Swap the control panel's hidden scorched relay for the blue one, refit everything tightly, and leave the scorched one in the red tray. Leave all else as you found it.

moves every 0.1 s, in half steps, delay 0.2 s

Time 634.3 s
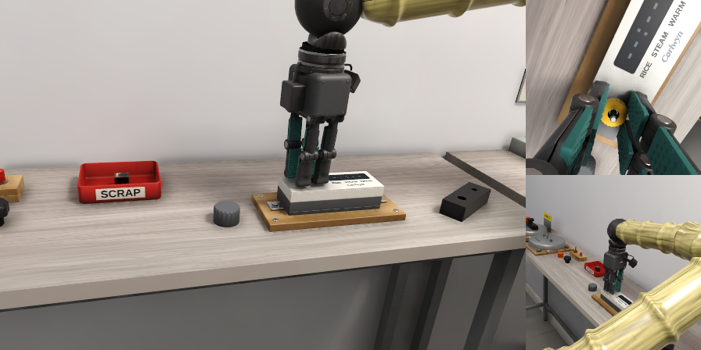C524 R520562405500600500524500403021e639479411

R499504497498612499500e484448458
R499504497498612499500
R499504497498610499500e480448452
R500504496498610499500e478450451
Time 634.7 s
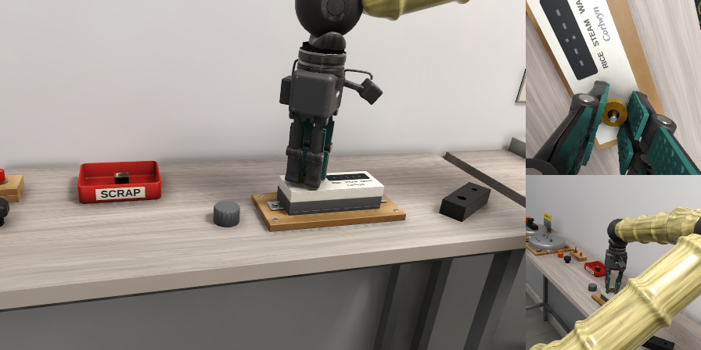C524 R520562405500600500444500417021e636467401

R500504496498612499500
R498504495498612499500e468446440
R498504495498610499500
R498504495497610501500e461450432
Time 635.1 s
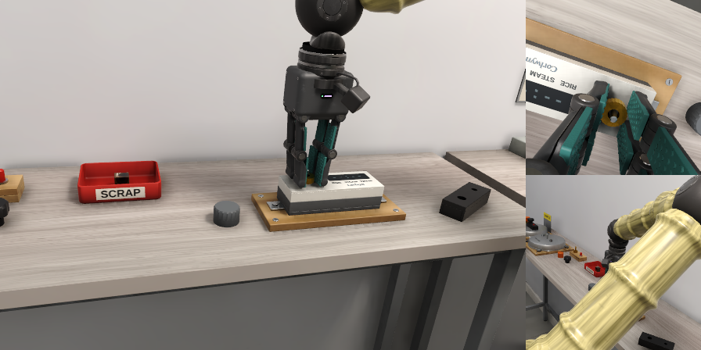C524 R521562406500600500401500488021e630455389

R498502495500612500500e458454428
R498502495500612500500
R496502494498610499500e447460419
R496502494498612499500
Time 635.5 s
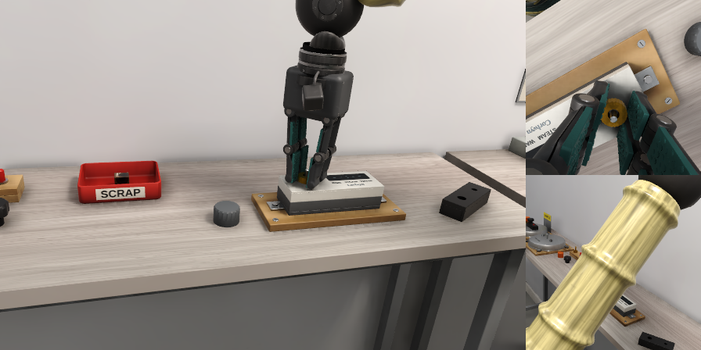C524 R521562406500600500425500566021e621445373

R496502494498612499500e439470416
R496502494498602499500
R496502494498584499500
R495502496500558500500e440488429
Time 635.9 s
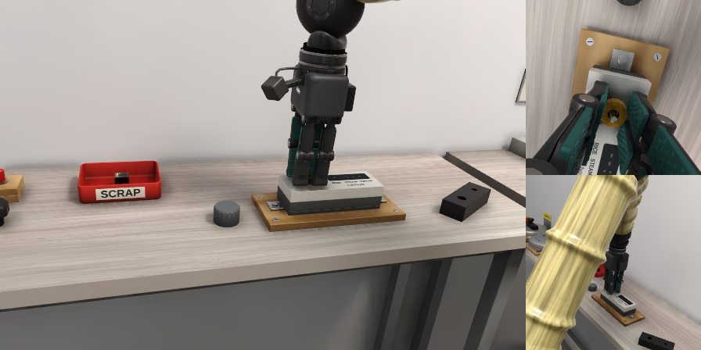C524 R521563406500600500500500600021e609438355

R495502496500528500500
hold
hold
R495502496500500500515
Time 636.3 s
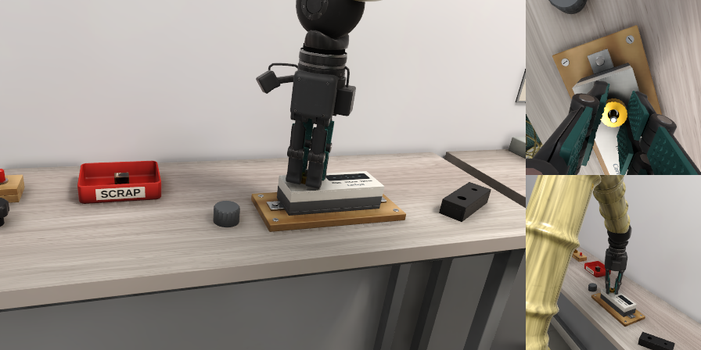C524 R521563406500600500535500594021e602437346

hold
hold
hold
R502498501500486500500
